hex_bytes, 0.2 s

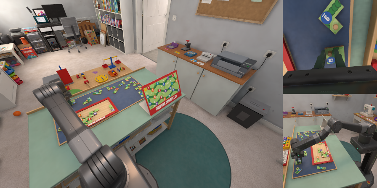R -648 746 660, 0 100 0, -61 0 79, 25. Base. Head -38 44. Camera 1538, 0 69 72, 100 0 0

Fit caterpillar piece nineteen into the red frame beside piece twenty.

800800800800800800FFF800800800800800
